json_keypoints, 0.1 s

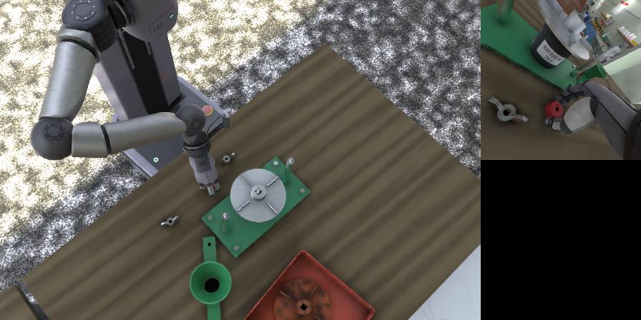R 453 -193 16, 0 0 -100, 85 -53 0, 33, tips 13 16 104, 20 62 105, 6 62 106, -8 34 56. Base. Camera 771 -437 1139, -25 28 -93, 74 67 0
{"arm": {"points": [453.1, -192.7, 136.1, 430.5, -178.5, 16.1, 475.6, -206.6, 16.1], "thumb": [12.6, 16.4, 104.0], "index": [19.8, 62.1, 105.3], "middle": [5.6, 62.1, 105.6], "ring": [-8.1, 33.8, 55.8]}, "base": [0.0, 0.0, 0.000]}

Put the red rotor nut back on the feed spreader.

{"arm": {"points": [453.1, -192.7, 136.2, 437.6, -182.9, 16.2, 468.4, -202.2, 16.2], "thumb": [12.6, 26.4, 105.0], "index": [19.8, 52.1, 105.3], "middle": [5.6, 56.1, 105.6], "ring": [-8.1, 33.8, 56.0]}, "base": [0.1, 0.0, 0.000]}
